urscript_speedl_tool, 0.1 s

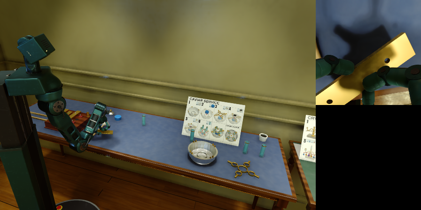R -377 892 1355, 9 100 3, 55 -2 -84, 23, tips 0 -30 138, 1 1 125, -24 14 139. Base. Camera 956, 1 44 90, 100 -3 0

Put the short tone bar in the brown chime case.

speedl(in_tool([-0.032, -0.230, -0.055, 0.22, 0.01, -0.70]), a=5)
rq_move(240)
set_thumb([0.000, 0.000, 0.000])
set_index([-0.001, -0.001, 0.010])
set_middle([0.001, -0.001, 0.010])
set_base([0.000, 0.000, 0.00])
